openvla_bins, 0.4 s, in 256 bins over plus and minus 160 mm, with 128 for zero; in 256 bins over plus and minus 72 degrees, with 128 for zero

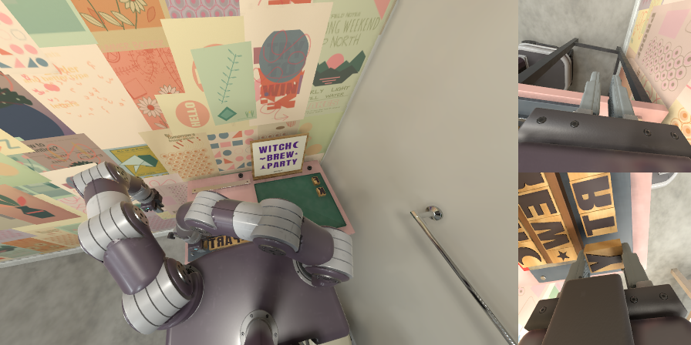R -261 326 794, 0 58 81, 20 79 -57, 49. L -504 183 879, 0 58 82, -21 -80 57, 17. Base. Head -12 54. Camera 907, 0 -58 -81

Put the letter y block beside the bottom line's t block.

127 137 140 128 128 128 106 128 128 128 128 128 128 46 128 128 128 128 128
